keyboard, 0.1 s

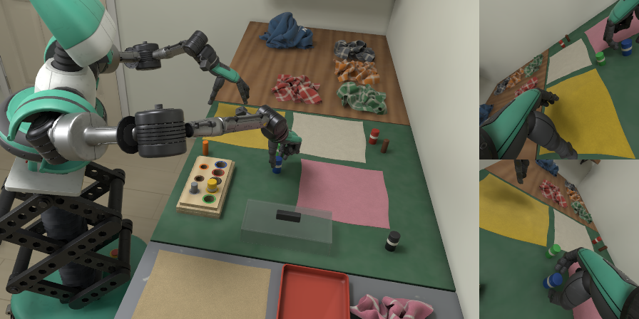R 150 757 1003, 0 100 0, 57 0 82, 39, tips 15 19 124, 23 74 125, 6 74 126, -10 40 66, -21 39 59. L -5 705 1248, 0 100 0, -99 0 -17, 96, tips 15 12 123, 21 -106 124, 4 -106 125, -13 -107 122, -28 -104 102. Base. Camera 1643, 3 60 80, 100 -5 0

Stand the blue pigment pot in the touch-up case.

R> x2 thumb 0 3 0 index 0 -2 0 middle 0 -3 -1
